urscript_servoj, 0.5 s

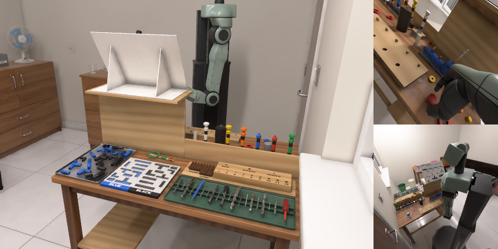R joints 80 0 118 35 -100 -56, 267 -359 28, 0 0 -100, 98 -20 0, 23, tips 19 27 149, 20 86 150, 8 52 89, -14 48 79. Torso joints 610. Base. Camera 1927 -451 642, -93 13 -35, 13 99 2
servoj([1.3937, 0.0075, 2.0534, 0.6032, -1.7529, -0.9798])
rq_move(204)
set_thumb([0.019, 0.027, 0.149])
set_index([0.020, 0.086, 0.150])
set_middle([0.008, 0.052, 0.089])
set_ring([-0.014, 0.048, 0.079])
set_torso([0.610])
set_base([0.000, 0.000, 0.0000])

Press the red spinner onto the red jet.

servoj([1.3929, -0.0013, 2.0357, 0.6004, -1.7292, -0.9953])
rq_move(232)
set_thumb([0.019, 0.036, 0.149])
set_index([0.021, 0.077, 0.150])
set_base([0.000, 0.000, 0.0005])
